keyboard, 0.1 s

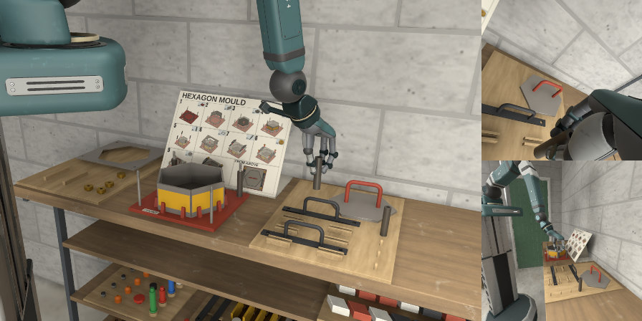R 191 356 917, 3 100 -4, 82 0 57, 9, tips 14 35 125, 22 59 125, 4 59 125. Base. Camera 553, 1 35 94, 100 -3 0

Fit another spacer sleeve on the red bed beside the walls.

> a22 w4 q2 x9
